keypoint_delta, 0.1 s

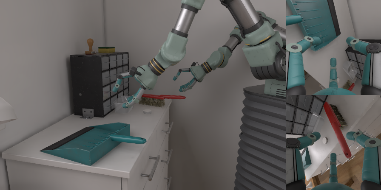R 200 225 1185, -79 59 19, 57 81 -13, 68, tips 0 -42 146, 36 21 146, -36 21 146. L -69 197 792, -70 69 15, -69 -72 8, 68, tips 0 42 147, 36 -21 146, -36 -21 147. Camera 357, 0 23 97, 100 0 0

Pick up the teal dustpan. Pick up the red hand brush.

R484508503497495502501503500t500500500i500500500m500501500 L504516460497489516497499505t500500500i500500500m499500500
